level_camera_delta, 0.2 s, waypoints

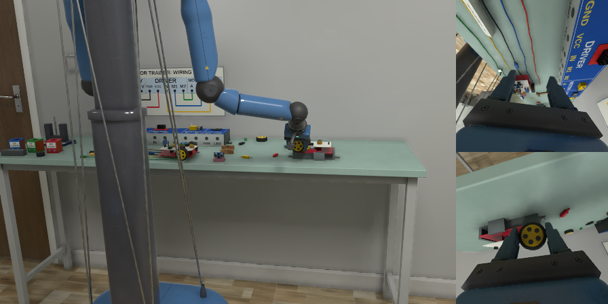R 263 407 1667, 12 72 68, -97 -7 23, 53. L -437 316 1961, 42 89 -18, 55 -9 83, 65. Base. Camera 1270, -1 24 97, 100 3 0

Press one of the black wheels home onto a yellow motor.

R514517495501500493490 L500500500 B500500500
